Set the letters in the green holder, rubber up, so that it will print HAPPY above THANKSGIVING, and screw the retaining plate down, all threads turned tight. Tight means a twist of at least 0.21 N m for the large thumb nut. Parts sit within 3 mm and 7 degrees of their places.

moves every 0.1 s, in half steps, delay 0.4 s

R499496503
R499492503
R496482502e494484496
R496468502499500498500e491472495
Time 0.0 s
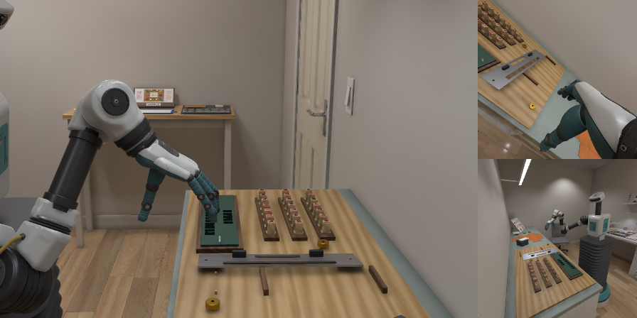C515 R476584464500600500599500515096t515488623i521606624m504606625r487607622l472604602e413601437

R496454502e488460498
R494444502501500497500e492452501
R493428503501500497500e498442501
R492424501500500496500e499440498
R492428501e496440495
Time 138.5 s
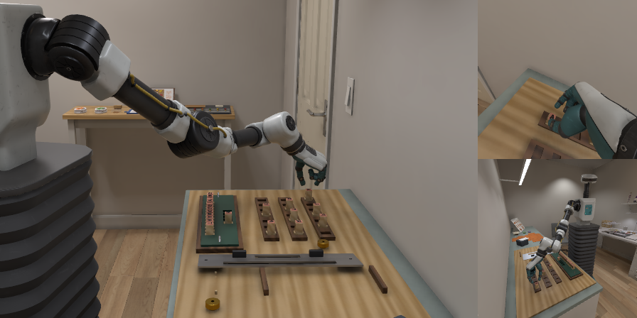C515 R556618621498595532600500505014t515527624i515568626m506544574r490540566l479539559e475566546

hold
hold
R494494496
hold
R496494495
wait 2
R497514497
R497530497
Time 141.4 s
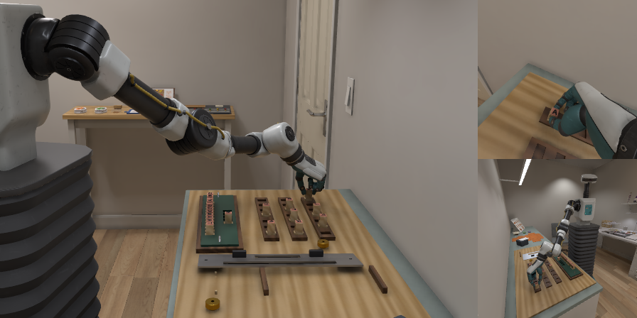C515 R556624620498595532600500505005t515532624i516560625m506544570r490540562l479539556e474566547

R423482445497498503500
R412490439495498504500m500500497r499501498l500501498
R404496431493498505500
R402498430493500505500
R402498430495500504500m500501499r500501499l500501499
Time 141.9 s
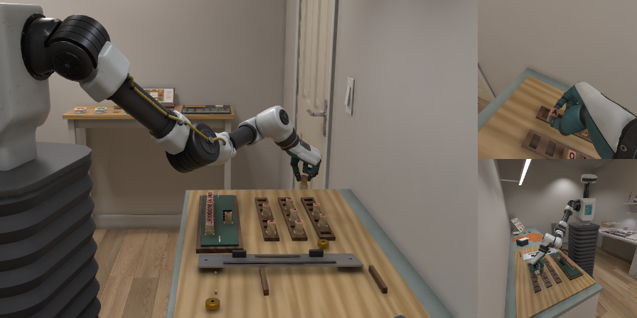C515 R548612615498595531600500504005t515532624i516560625m506544566r490541558l479540553e476575530

R402498430495500504500
R402498430495498504500
R402498430493500505500
R404502431493500505500
R405508433490500506500
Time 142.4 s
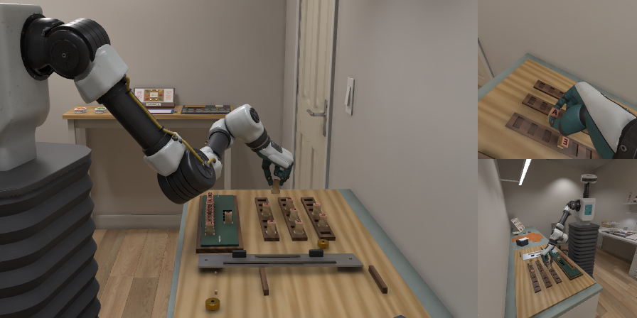C515 R528612600496596528600503505005t515532624i516560625m507545563r490542556l478541551e474581511

R420516442488498507500
R448526463483498511500
R478532483483498511500
R494526496487498510500
R500518500492498506500
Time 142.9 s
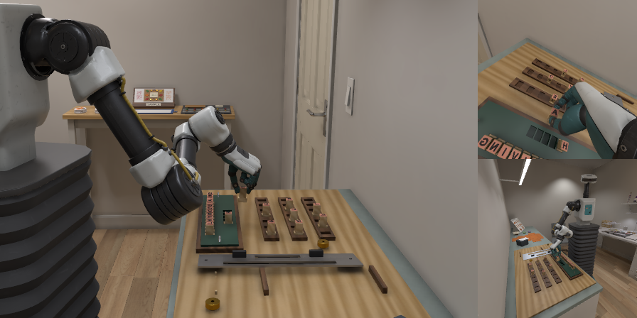C515 R502613581492597522600507505006t515532624i516560625m507545563r490542556l478542551e466587492

hold
R498500501498500501500
R496496502
hold
hold
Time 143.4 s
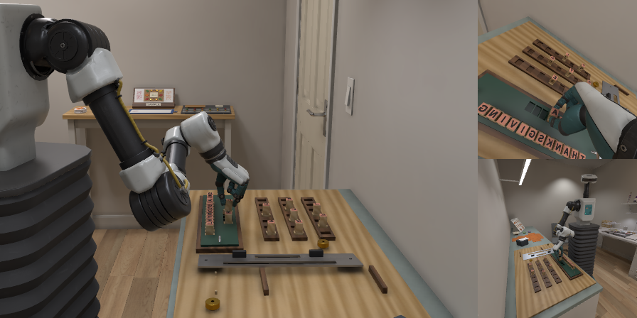C515 R498619577485598512599515506006t515532624i516560625m507545563r490542556l478542551e464588493

hold
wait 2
R499498503
R500500504
hold
hold
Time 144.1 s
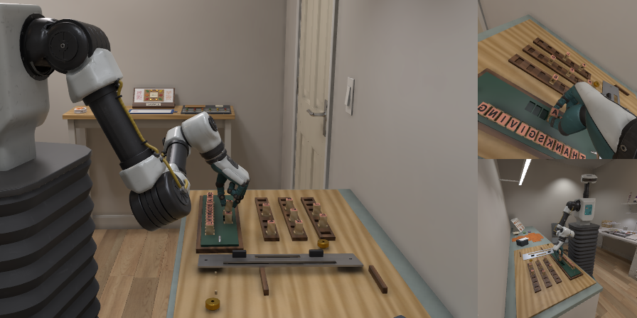C515 R497619577484598511599515505006t515532624i516560625m507545563r490542556l478542551e464588494

Rt502513496r500501500
hold
R499498498499502498500
R497502493499506498500
R495506489499508498500
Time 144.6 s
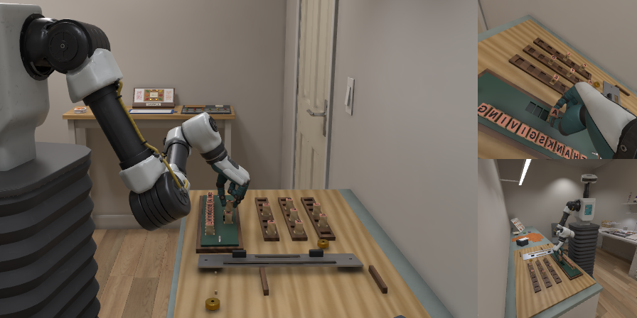C515 R498619578484598511599515505006t515532624i516560625m507545563r490543556l478542551e463588494

R496506491
R499504498
R501504502
R502502506
R502500506
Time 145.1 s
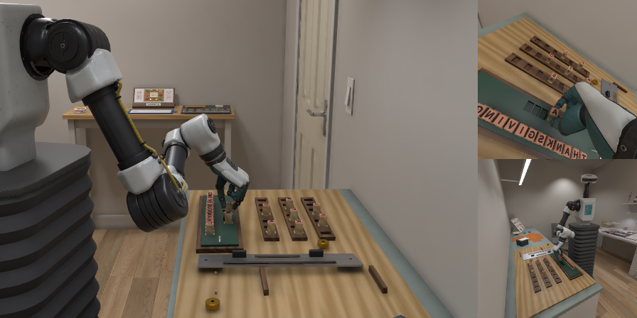C515 R497620576486598512599514502005t515532624i516560625m507545563r490543556l478542551e462589494

R502500504505500496500
R497502497515502489500
R491504489526502485500
R488506486527502482500
R488508486526502485500
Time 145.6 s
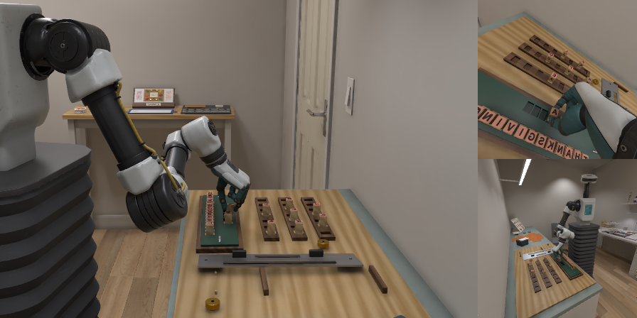C515 R498621577486598512599513502005t515532624i516560625m507545563r490543556l478542551e462589493

R490512491517502489500
R494512496510500494500
hold
hold
hold
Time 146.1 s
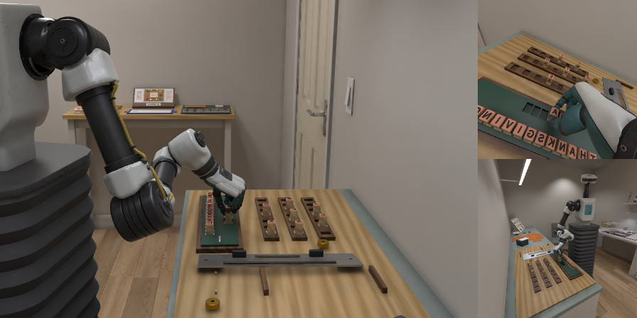C515 R497623575498595530600502501005t516532624i516560625m507545563r490543556l478542551e457589483

R498500501t501511497i501490497
Rt501504499i501496499
Rt500499500i500501500
R498496501t500497500i500503500
R499486503t500496500i500505500
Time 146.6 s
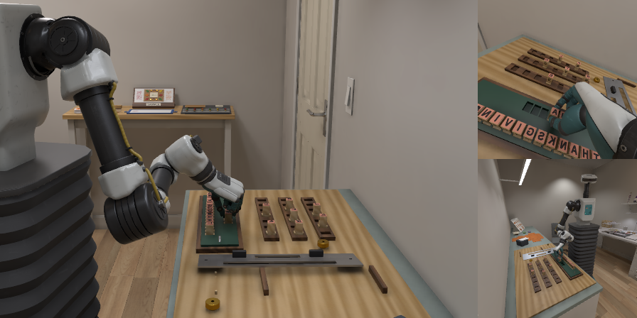C515 R497625575500594533600500502005t516532624i516560625m507545563r490543556l478542551e455589480

R501472502498500501500t499495500i499507500m500498503r500498503l500499503
R511460495491500499500t499497500i499505500m500499504r500497504
R522456486485498500500m500499507r500498506l501498506
R542466476476498499500
R558482467467498499500t500501500i500499500m500500503l500500503
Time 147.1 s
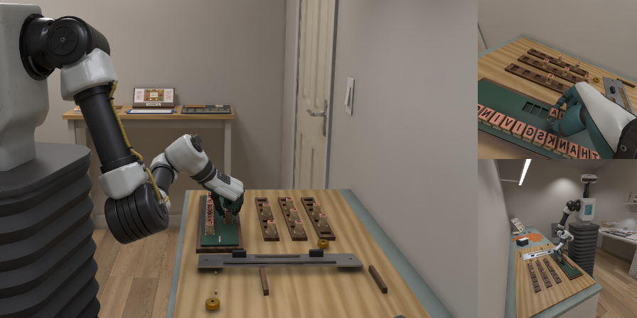C515 R497623574500595533600500501013t516527624i516565626m507545564r490543557l478541551e456589480

R567492463461498499500m500500502r500500502l500500502
R567494463461498499500m500500502r500500502
R565496464460498497500r500500502
R562496466462498498500m499500502r500500502l501500501
R550498470469498498500m499500502
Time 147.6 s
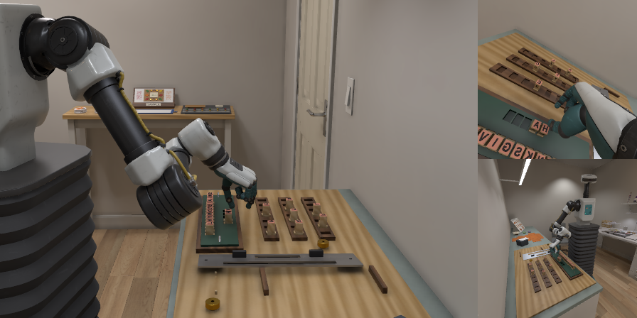C515 R506617568500599515600500503014t515526624i515568626m507544570r490541563l478540557e470581480

R538498478475498497500m500500502
R524502486484500498500
R514500492491500499500
R505500496496500500500
hold
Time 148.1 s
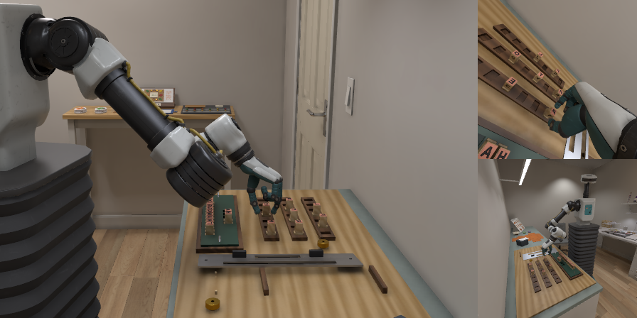C515 R522617558500599484600500505014t515527624i515567626m506543573r490540566l479539559e484571484

hold
hold
hold
R499516503
R499534503
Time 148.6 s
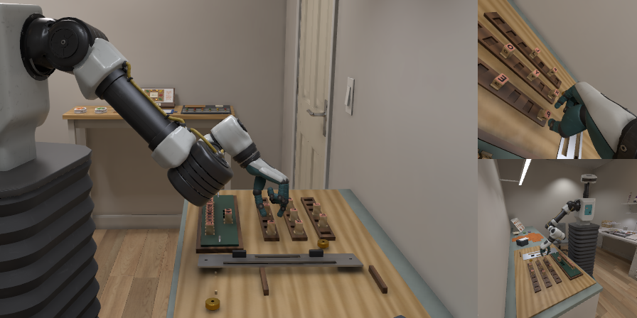C515 R524617556500598479600501505014t515527624i515567626m507543574r490540566l479539559e484571485

R496540502
R496530502
R498514501
R498504501
hold
Rt500505500i500494500
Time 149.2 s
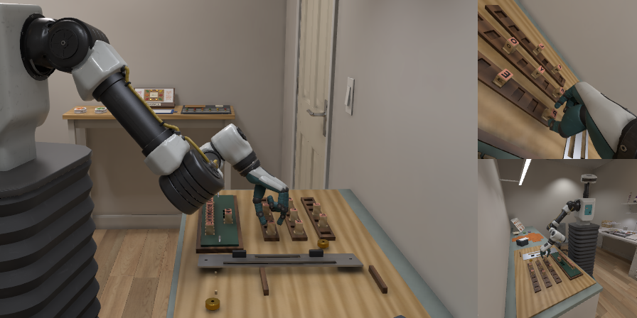C515 R524624557500598479600501505014t515527624i515567626m507543574r490540566l479539559e479576487

hold
Rt500505500i501493500
Rt500504500i501493500
Rt500501499i501496499
Rt501507498i501493497m500500499r500500499l500500499
Rt501512496i502489495m500500497r500500497l500500497
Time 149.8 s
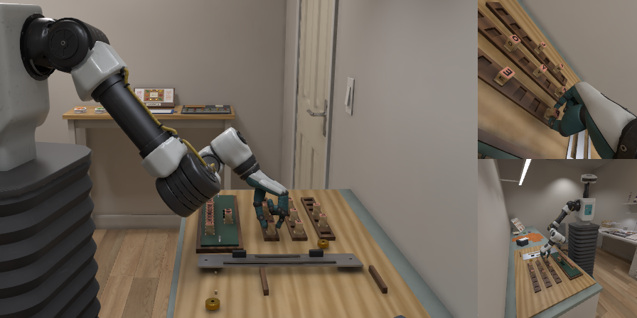C515 R524625557500598479600500505007t515531624i515562626m507543574r490540566l479539559e478577487

Rt501514496i501488496
R498496501m500500497r500500497l501500497
R498484501i502488496m500500497r500500497
R497468503m500500497l501501498
R491444510499500498500m500500497r500500497l500500498
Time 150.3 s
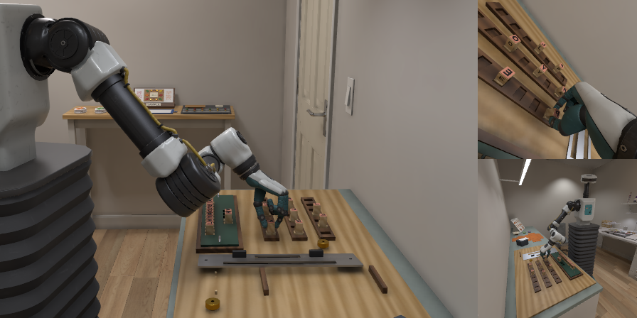C515 R524625557500598479600500505005t515531624i516559625m507544572r490540564l479539557e478577487

R482432518
R462442538496502495500t502513496m500500497r500501497l500500498
R442468554494502496500
R424488573491504495500m500500497
R415496583491504493500m500500497r499501499l500501499
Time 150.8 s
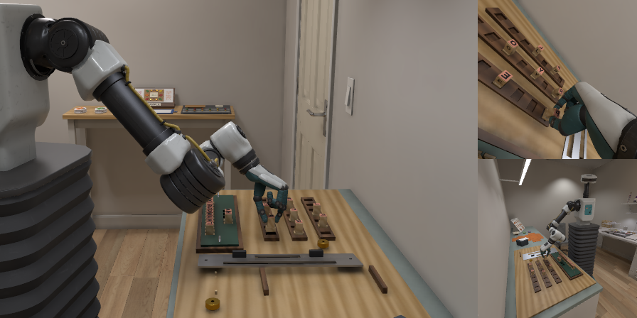C515 R523618558501598479600500505005t515532624i516559625m507544568r490540560l479540554e482574487

R409502588488504492500
R407506589487502490500m500501499r500501499l500501499
R423514571485500489500
R450526542484498487500
R478530514484496487500
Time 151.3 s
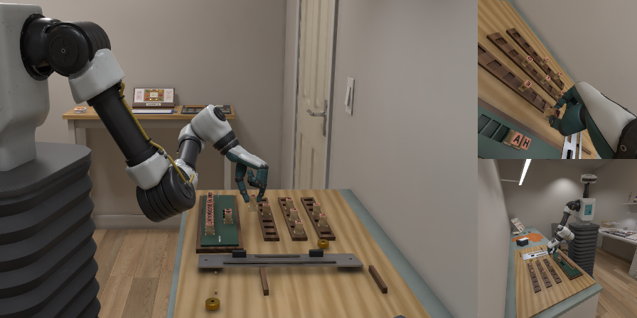C515 R508612572505596474600496502005t515532624i516560625m507544564r490542557l479540552e455592515

R492526501489496489500
R497514497493498494500
hold
hold
hold
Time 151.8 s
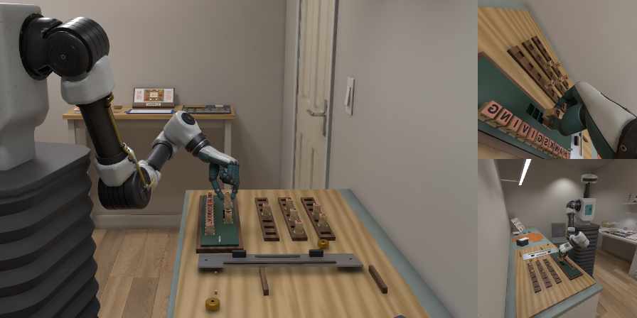C515 R495618584514591461599487504005t515532624i516560625m507545563r490542556l478541551e438593528

hold
hold
hold
R499498498
hold
R499496498
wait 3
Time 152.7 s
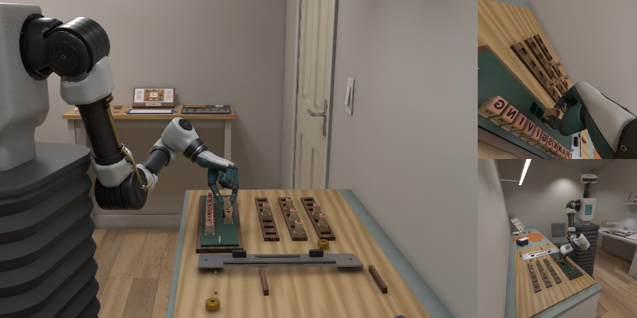C515 R496619584515590460599486505005t515532624i516560625m507545563r490542556l478541551e437593528

R497500493
R496504486502502499500
R496508486
R497506493
R496504500
R495502504
R493500505
R493498505502500499500
